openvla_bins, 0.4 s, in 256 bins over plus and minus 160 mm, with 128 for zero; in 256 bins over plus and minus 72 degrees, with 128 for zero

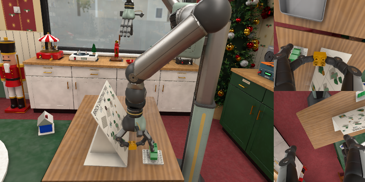R -55 -368 1201, -6 93 36, -24 34 -91, 126, tips 0 -75 145, 23 74 147, 0 74 147, -23 74 147. L -18 224 759, -6 93 36, -98 0 -18, 25, tips 0 23 128, 23 -78 145, 0 -20 130, -23 -89 140. Base. Camera 621, 6 -93 -36

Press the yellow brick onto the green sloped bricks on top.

128 128 128 128 128 128 255 128 128 128 128 128 128 128 128 128 128 128 128 187 126 191 126 138 132 21 128 128 128 128 128 128 128 128 128 128 128 128 128 128 128
